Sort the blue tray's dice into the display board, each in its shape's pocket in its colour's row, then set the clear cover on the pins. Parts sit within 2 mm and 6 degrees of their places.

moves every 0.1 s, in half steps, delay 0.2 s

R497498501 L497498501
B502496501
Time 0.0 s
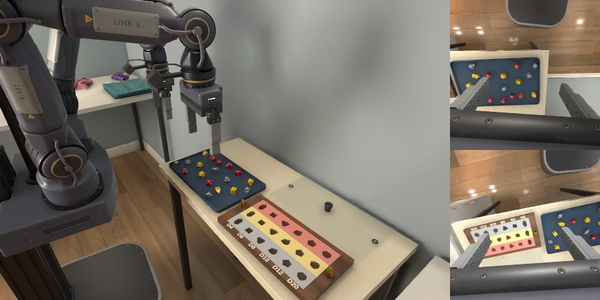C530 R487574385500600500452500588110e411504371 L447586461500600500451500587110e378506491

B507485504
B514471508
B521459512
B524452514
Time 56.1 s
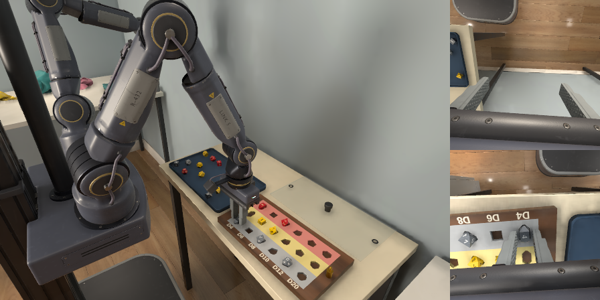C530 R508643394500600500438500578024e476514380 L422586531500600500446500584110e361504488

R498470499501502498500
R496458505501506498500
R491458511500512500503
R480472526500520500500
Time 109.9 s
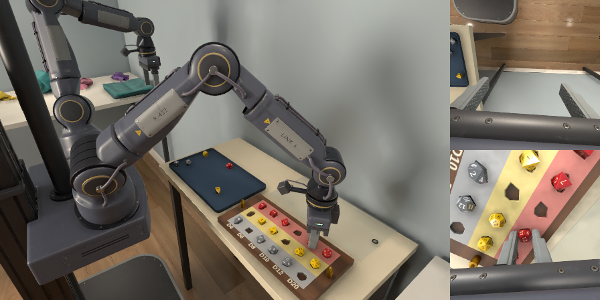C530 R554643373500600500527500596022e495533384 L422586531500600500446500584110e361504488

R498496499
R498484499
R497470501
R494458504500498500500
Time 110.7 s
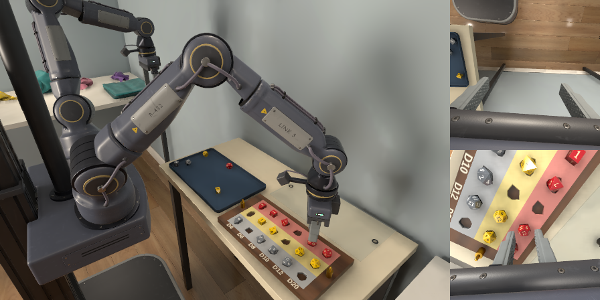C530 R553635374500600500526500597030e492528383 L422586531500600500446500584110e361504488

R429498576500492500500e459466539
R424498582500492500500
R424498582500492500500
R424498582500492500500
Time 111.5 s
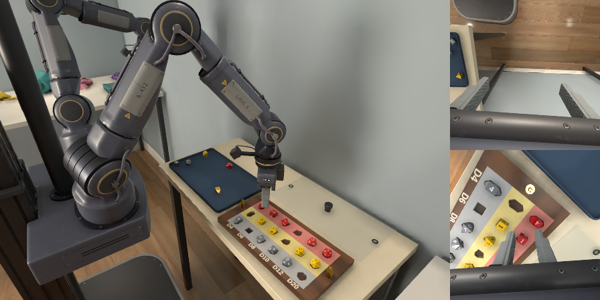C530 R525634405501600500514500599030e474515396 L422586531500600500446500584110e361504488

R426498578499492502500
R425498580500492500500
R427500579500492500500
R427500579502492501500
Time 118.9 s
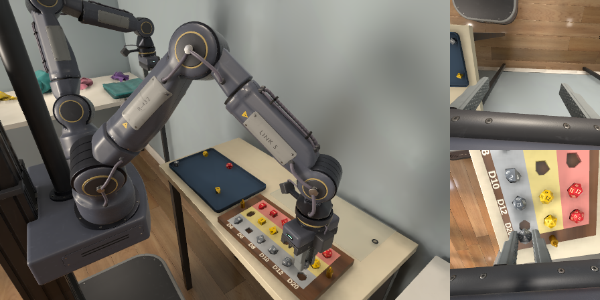C530 R542634350500600500586500551021e489525379 L422586531500600500446500584110e361504488

R498528499
R498524499
R498514499
R497506501500500500510
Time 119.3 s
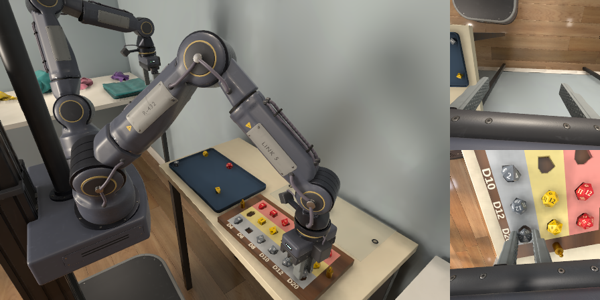C530 R542641350500600500586500551021e492529379 L422586531500600500446500584110e361504488

R497502501500500500508
hold
hold
hold
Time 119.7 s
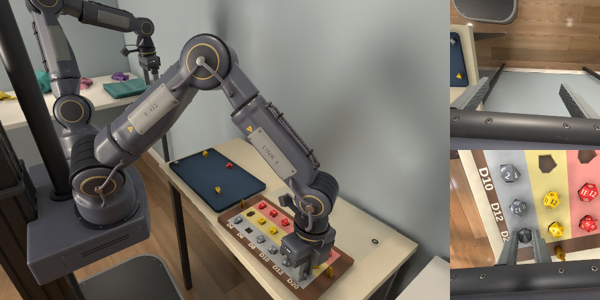C530 R542643350500600500586500550021e493530379 L422586531500600500446500584110e361504488

hold
R500496500
R498484499
R497470501
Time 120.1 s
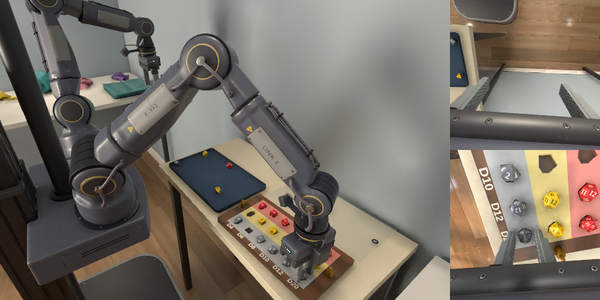C530 R542643350500600500586500550029e493530379 L422586531500600500446500584110e361504488

R496458505
R491456511500502500492
R478472530500506500500
R468490552500508500500
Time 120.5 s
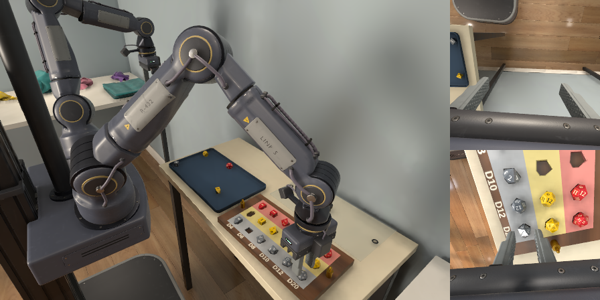C530 R542636350500600500586500550029e490527379 L422586531500600500446500584110e361504488

R458498569500506500500e471476540
R448498582500506500500e464472545
R444498587500508500500e461472544
R444498587500508500500e458476545
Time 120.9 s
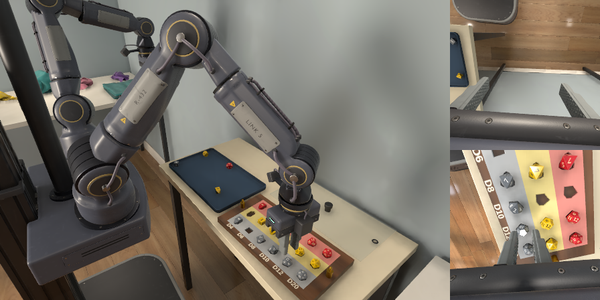C530 R534634363500600500589500546021e484521385 L422586531500600500446500584110e361504488

R446500587500508500500
R445500589500508500500
R446498587500506500500
R446498587502506501500
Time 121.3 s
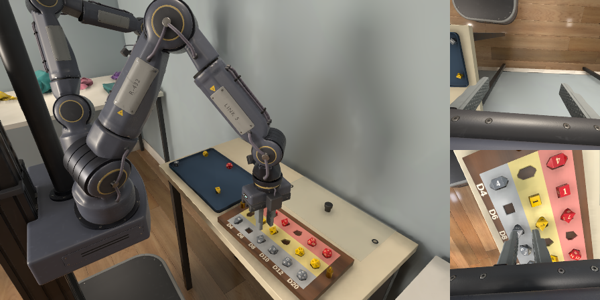C530 R522634382500600500591500540021e475515394 L422586531500600500446500584110e361504488

R443500588502508501500
R445500585500508500500
R445500589500508500500
R445500589502508501500
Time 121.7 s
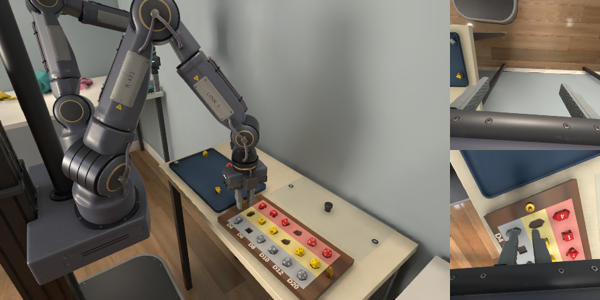C530 R510634401500600500594500535021e465512404 L422586531500600500446500584110e361504488

R443502588502508501500
R448504582500506500500
R455510572500506500500
R463514558502506501500
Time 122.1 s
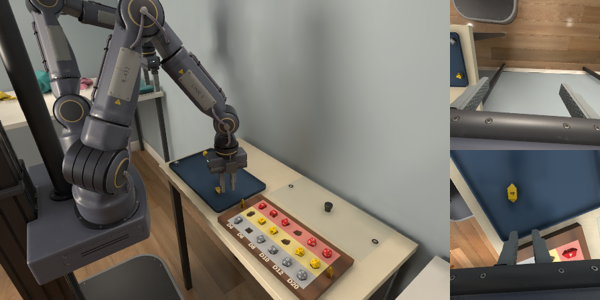C530 R500634418501600500595500530021e453512415 L422586531500600500446500584110e361504488

R476514535502504501500
R488514517
R495508506
hold
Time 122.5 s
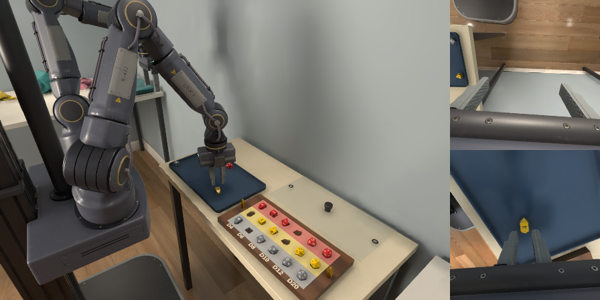C530 R491637432500600500596500526021e447515422 L421586531500600500446500584110e361504488

hold
hold
R501500498500502500500
hold
R500510496
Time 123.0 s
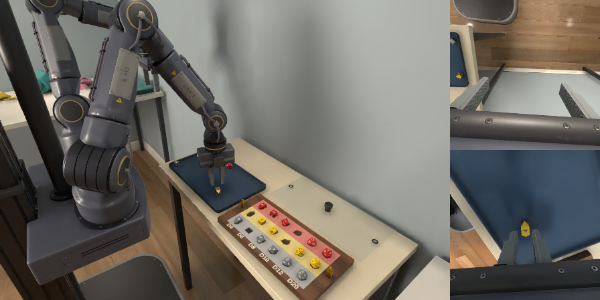C530 R491638432500600500596500526021e447515423 L421586531500600500446500584110e361504488

R501528494
R502534496
R501526498
R499514497
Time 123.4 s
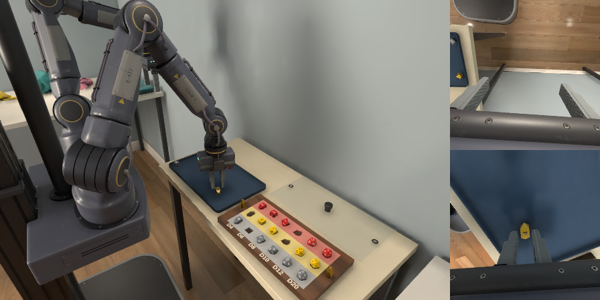C530 R491641432500600500597500526021e449517424 L421586531500600500446500584110e361504488

hold
hold
R498498499500500500479
hold
hold
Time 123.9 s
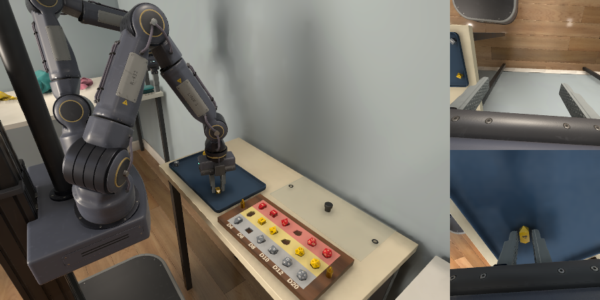C530 R492645432500600500597500526021e452519426 L421586531500600500446500584110e361504488

hold
hold
hold
R501498498
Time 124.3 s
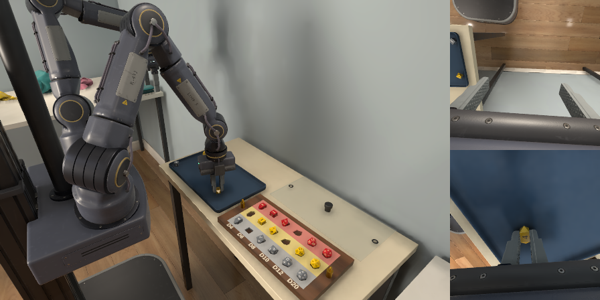C530 R492645432500600500597500526014e452519426 L422586531500600500446500584110e361504488

R501486498
R499472497
R499458497500494500500
R502452495500486500500
R510450487500474500500
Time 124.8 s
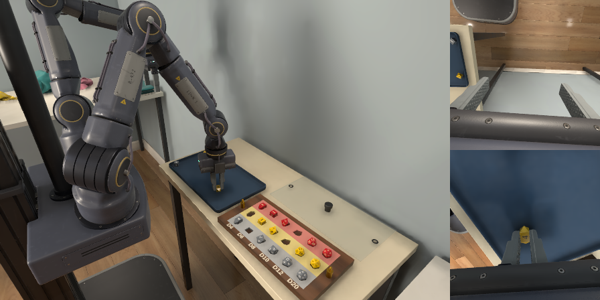C530 R492642432500600500597500525014e450517425 L422586531500600500446500584110e361504488

R516458479500466500500
R521472472500462500500
R524486467500462500500
R526494466500462500500
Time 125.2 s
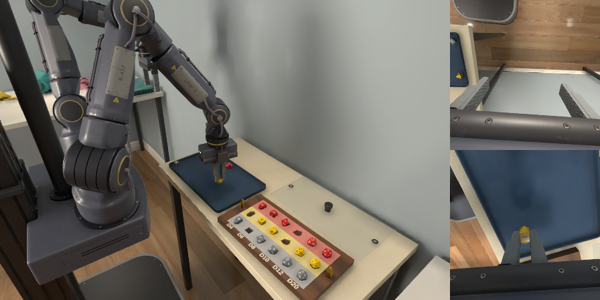C530 R494632430500600500591500542014e447511417 L421586531500600500446500584110e361504488

R526498466500462500500
R526498466500460500500
R526500466500462500500
R525500468500462500500
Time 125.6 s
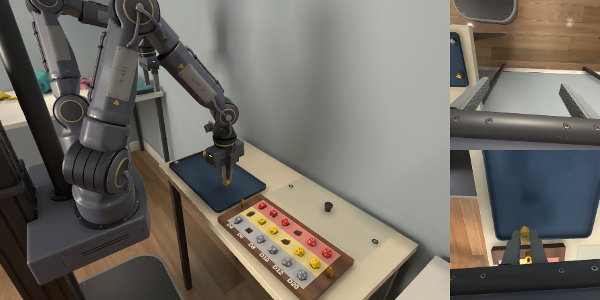C530 R499630424500600500577500564014e453509409 L422586531500600500446500584110e361504488

R526498466500460500500
R524498465500462500500
R524500467500462500500
R525500468498462499500
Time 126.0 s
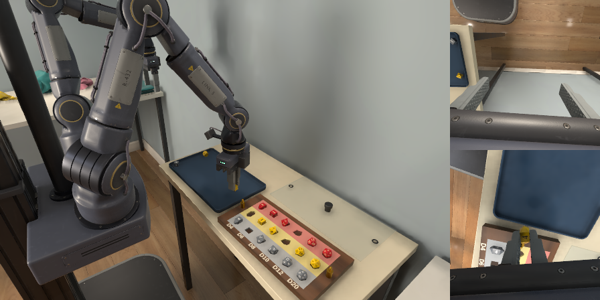C530 R505630416500600500551500586014e459509402 L422586531500600500446500584110e361504488

R526498466498462499500
R526500466500462500500
R526502466500462500500
R522504470501460498500
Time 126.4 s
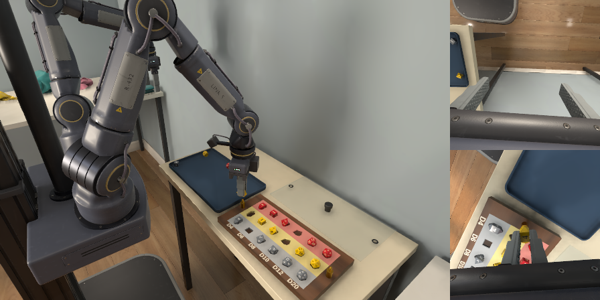C530 R511630409500600499525501597014e464510396 L422586531500600500446500584110e361504488

R516508479501462498500
R508510486500462500500
R503508493500458500500e514506493
R502504496500440500500e510504487
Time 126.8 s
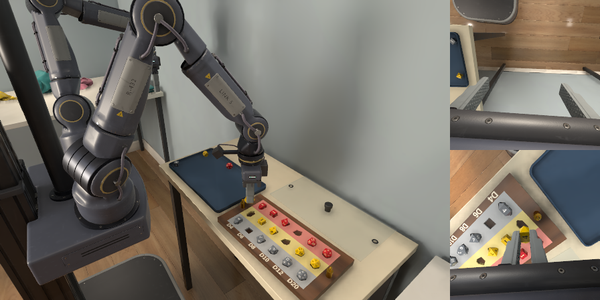C530 R516631403501600500496500600014e469511390 L422586531500600500446500584110e361504488

R499500497500424500500
R499498497500440500500
R498498499500464500500
R500498500500482500500
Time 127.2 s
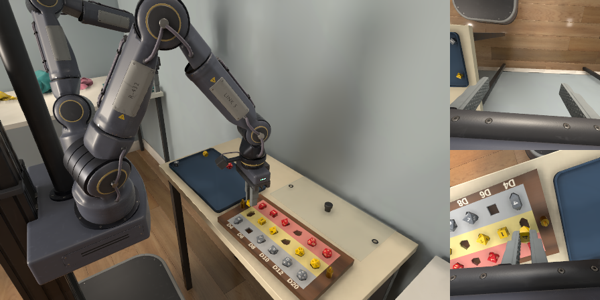C530 R517633402500600500460500592014e471512387 L422586531500600500446500584110e361504488

hold
hold
hold
hold
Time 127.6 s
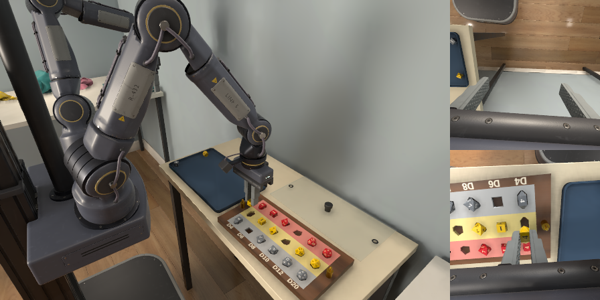C530 R517632402500600500439500579014e472512385 L422586531500600500446500584110e361504488

hold
R499500497
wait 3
R497512501
R497524501500498500500
R498530499
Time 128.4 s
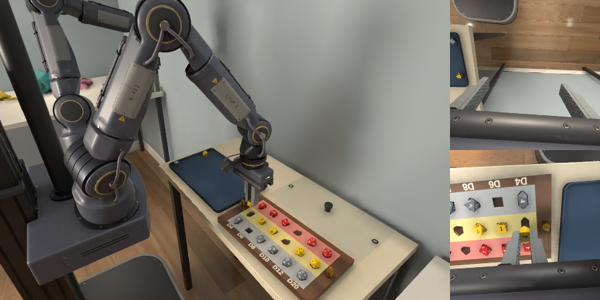C530 R517633401500600500439500579014e472512385 L422586531500600500446500584110e361504488

R498530499
R498530499
R498524499
R498514499
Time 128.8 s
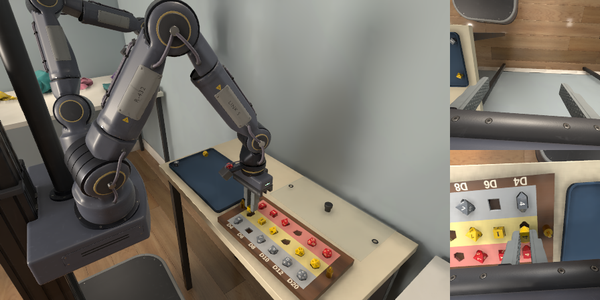C530 R517639402500600500438500579014e476515387 L422586531500600500446500584110e361504488

R498508499500500500510
R498502499500500500507
hold
hold
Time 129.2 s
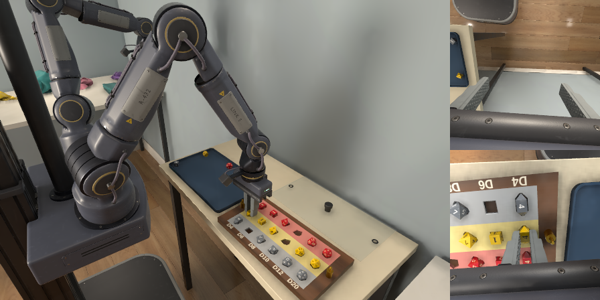C530 R517643402500600500438500579014e479517389 L422586531500600500446500584110e361504488

R500496500
R500484500
R498470499
R495460502500496500500
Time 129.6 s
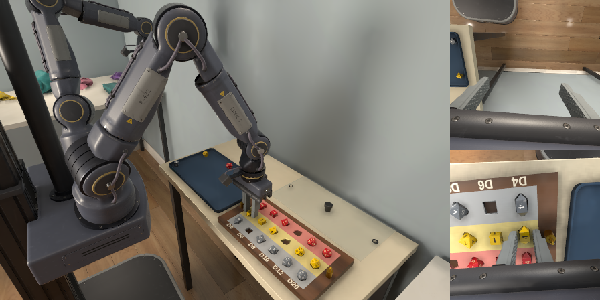C530 R517643402500600500438500579024e479517389 L422586531500600500446500584110e361504488

R490458509500492500500
R473470525500488500500
R456490544500482500500
R442498562500480500503
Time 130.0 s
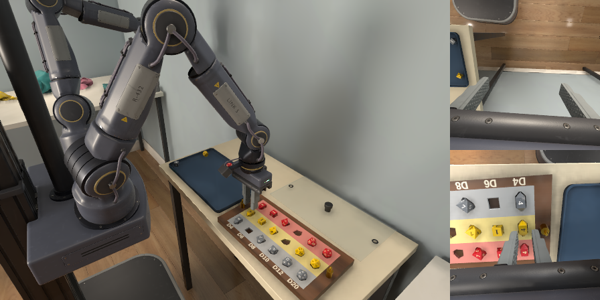C530 R516635403500600500436500577021e473513386 L422586531500600500446500584110e361504488

R433500571500480500500
R428500577500480500500
R427500579500480500500
R426498578500480500500
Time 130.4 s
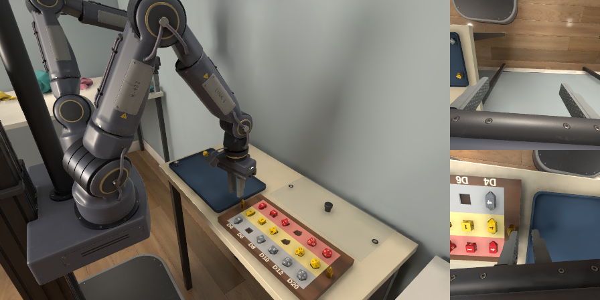C530 R504634415500600500426500567021e468510391 L422586531500600500446500584110e361504488

R426498577502480501500e466498546
R426500578502478501500
R428500577500480500500
R430498574500480500500
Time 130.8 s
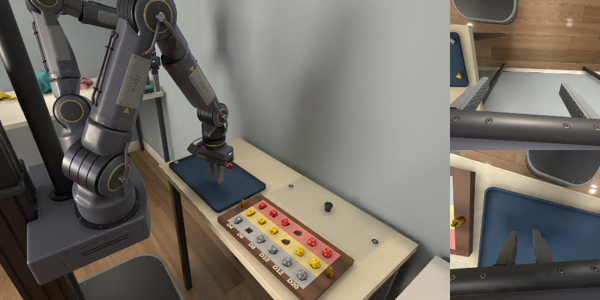C530 R489634432500600500416500555024e461509400 L422586531500600500446500584110e361504488

R430498574502480501500
R429498576502480501500
R428500577500480500500
R427502579500480500500
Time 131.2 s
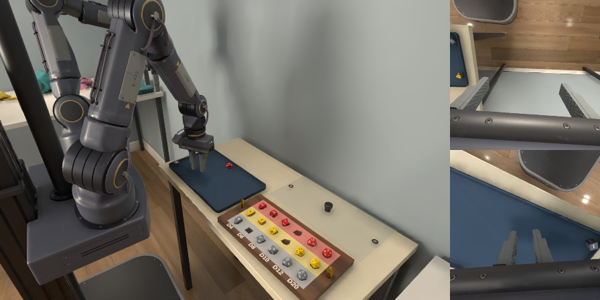C530 R473634449501600500409501541024e453510410 L422586531500600500446500584110e361504488

R432504573502480501500
R442510562502482501500
R452514549502484501500
R469516530501488503500
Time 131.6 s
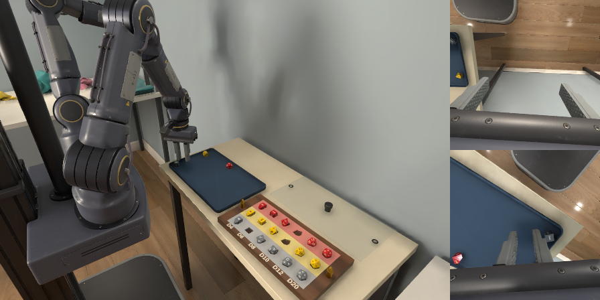C530 R459634464501600499404501529024e446513421 L421586531500600500446500584110e361504488

R485514515502492501500
R494508504500496500500
R498500499500498500500
hold
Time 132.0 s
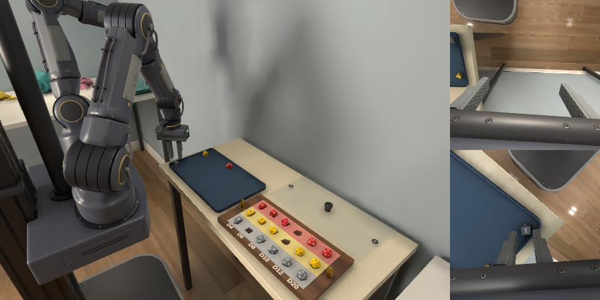C530 R450638474500600500402500518024e443517427 L421586531500600500446500584110e361504488

hold
hold
hold
hold
hold
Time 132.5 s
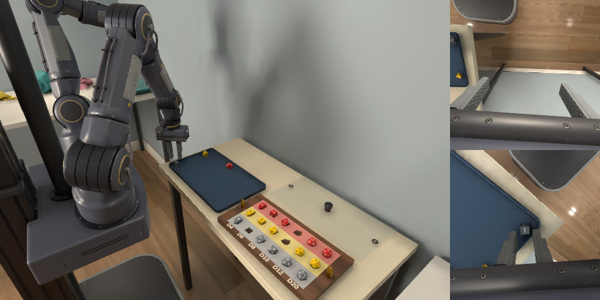C530 R450638474500600500401500517024e443517427 L421586531500600500446500584110e361504488

hold
R500512496
R500524496
R501526498
R500516500
R499508497
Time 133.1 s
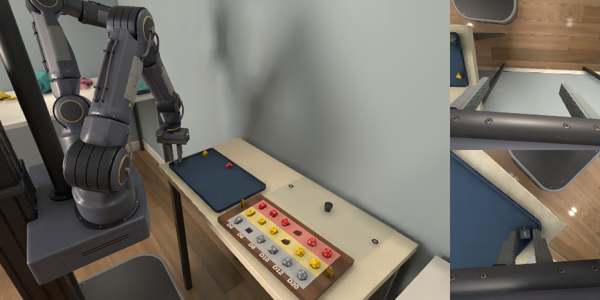C530 R450642474500600500401500517024e444519429 L421586531500600500446500584110e361504488

hold
hold
R501498498500500500476
hold
hold
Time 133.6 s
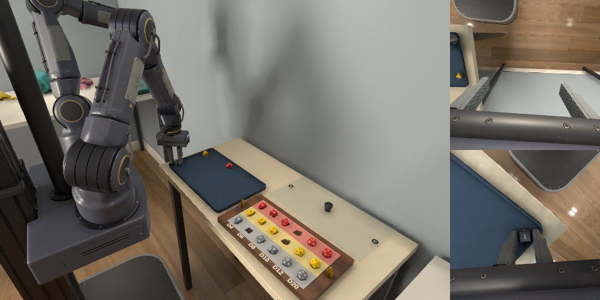C530 R450643474500600500401500517024e444520431 L421586531500600500446500584110e361504488

hold
hold
hold
R499498497
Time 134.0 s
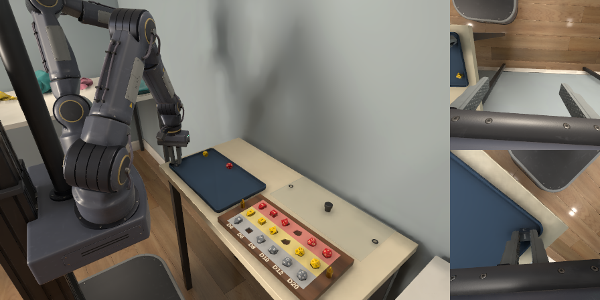C530 R450643474500600500401500517016e444520431 L421586531500600500446500584110e361504488

R499486497
R499472497
R502458495500502500500
R508452486500506500500
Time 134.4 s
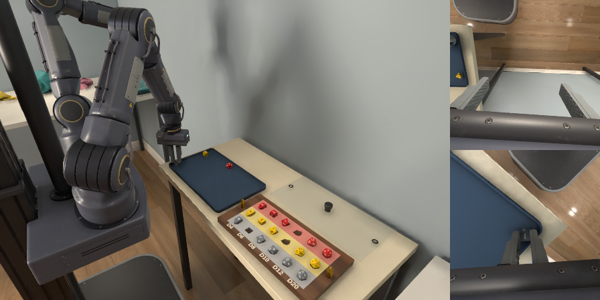C530 R450641474500600500401500517015e444519430 L421586531500600500446500584110e361504488

R521454468500512500500
R534464449500516500500
R547480429500518500500
R557492416500520500500
